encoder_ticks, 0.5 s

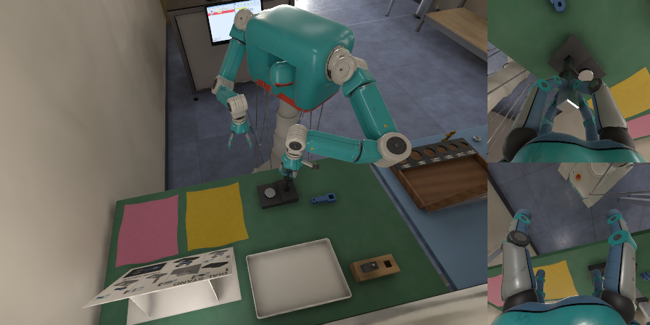R joints 45 0 -49 93 39 -115 -17, 353 23 149, 0 0 -100, 0 100 0, 126, tips 0 -73 123, 72 0 123, 0 72 123, -72 0 123. L joints 30 67 -36 127 73 -95 -62, 341 325 183, 0 -2 -100, 47 88 -2, 13, tips 0 10 122, 11 0 122, 0 -16 122, -15 0 122. Torso joints 556. Base. Camera 775 631 980, -33 -48 -81, -76 64 -7
2562,2050,1492,3111,2487,738,1853,126,0,-73,123,72,0,123,0,72,123,-72,0,123,2387,2813,1641,3487,2875,966,1340,13,0,10,122,11,0,122,0,-16,122,-15,0,122,556,0,0,2048

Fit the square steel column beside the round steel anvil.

2562,2051,1492,3112,2487,738,1853,126,0,-73,123,72,0,123,0,72,123,-72,0,123,2377,2806,1632,3476,2862,978,1330,0,0,-17,100,-29,-3,83,0,26,78,26,-3,82,556,0,0,2048
